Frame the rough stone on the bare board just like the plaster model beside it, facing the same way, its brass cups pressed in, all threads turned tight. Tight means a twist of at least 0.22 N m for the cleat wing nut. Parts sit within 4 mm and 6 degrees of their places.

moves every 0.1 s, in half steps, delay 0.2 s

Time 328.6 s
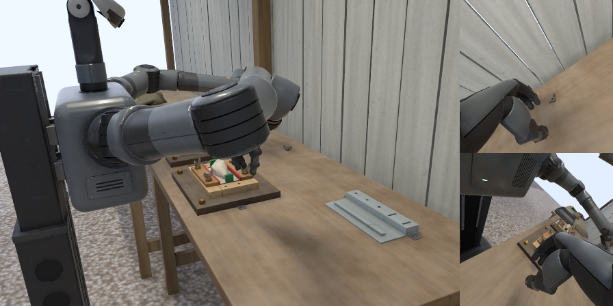C519 R509590482497600500441498580032t517522624i526570624m506571625r487540567e494533382 L535610645499600500413499450045t517484624i526423625m506422625r487460566e430551607

R547482406497508500500 L554536504503464500500
R547482406497506500500 L550536503500468500500
R548482405498506499500 L540532502500474500500
R548482405500508500500 L529524503503480500500
R545482405500508500500 L516512503503488500500
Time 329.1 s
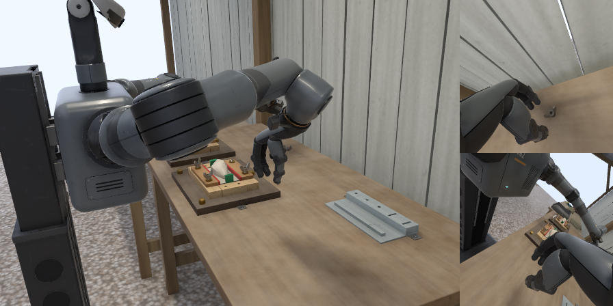C519 R522585456497600500447498585032t517522624i526570624m506571625r487540567e479529373 L550620645499600499434498425045t517484624i526423625m506422625r487460566e450559598

R544484407498508499500 L507504501
R546486408498508499500 L502502501500498500500
R547486406498508499500
R547486406498508499500
R547488406497508500500
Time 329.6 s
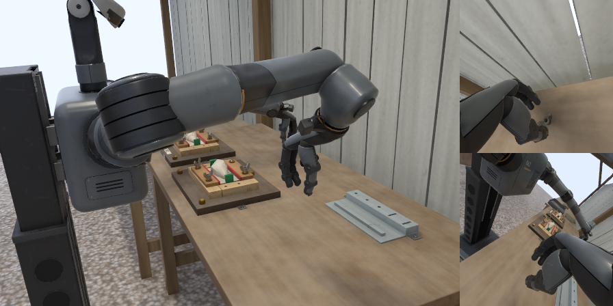C519 R534581430498600501454498589032t517522624i526570624m506571625r487540567e472527371 L553623646499600500440499420045t517484624i526423625m506422625r487460566e454560594

R547488406497506500500
R546488408498506499500
R543490411498508499500
R541492417498508499500
R535494430498506499500
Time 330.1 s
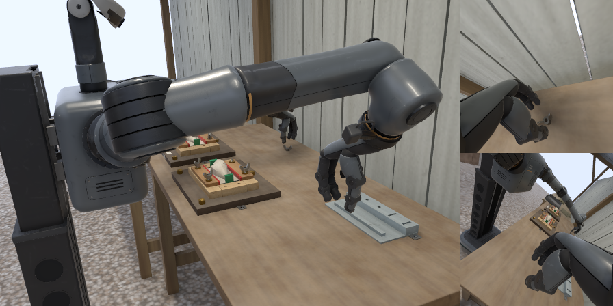C519 R547577404499600500460499592032t517522624i526570624m506571625r487540567e476529372 L553623646499600500440499420045t517484624i526423625m506422625r487460566e454560594

R527496449498504499500
R516498472
R506498487
hold
hold
